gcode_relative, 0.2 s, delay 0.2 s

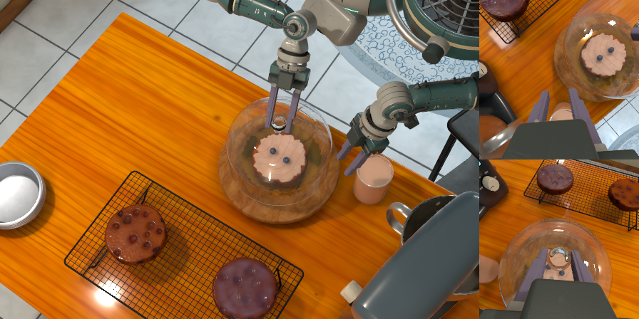R 410 12 1111, 62 17 -77, 26 -97 0, 34. L 410 184 1109, 28 -20 -94, -58 -82 0, 29. Camera 980 392 2404, -32 -28 -90, -56 82 -6

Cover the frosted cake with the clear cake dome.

T1 G91 G1 X0.3 Y0.5 Z-8.5 A0.2 B-0.1 C0.0 S58.2
